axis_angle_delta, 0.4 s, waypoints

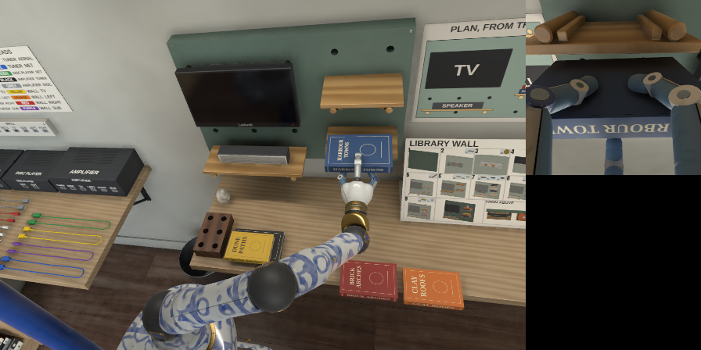R 567 -441 347, 99 0 13, -7 86 51, 37, tips 0 -27 147, 25 12 147, -20 13 146. Base. Camera -224 -468 1186, 63 27 -73, 20 -96 -18

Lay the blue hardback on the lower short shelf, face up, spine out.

position: 3.1 -0.2 -1.1; rotation: 0.24 0.97 -0.04 3.4; gripper: 2.2; thumb: 0.0 0.4 -0.1; index: -0.6 0.7 -0.1; middle: 1.3 -0.9 -0.7
base: 0.0 0.0 0.0
